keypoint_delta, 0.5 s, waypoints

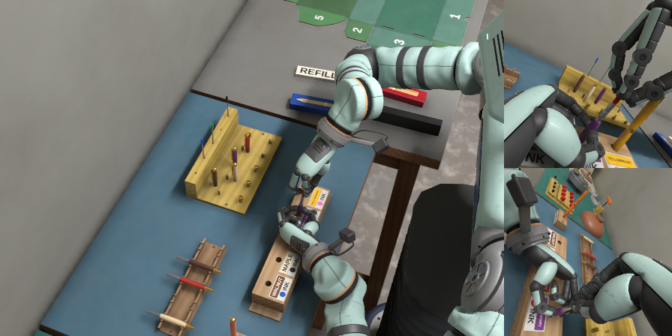R 98 1018 751, -10 99 -4, -78 -10 -62, 0, tips 13 31 105, 17 41 105, 4 46 106. L 90 1084 759, 19 23 96, 98 -1 -20, 0, tips 15 -29 90, 16 -47 92, 5 -37 54. Base. Camera 1999, 0 78 62, 100 0 0

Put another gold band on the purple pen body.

R500508501t499505498i500501501m500496498 L500500500496500501505500499t501496499i501504498m500500500 B500500500
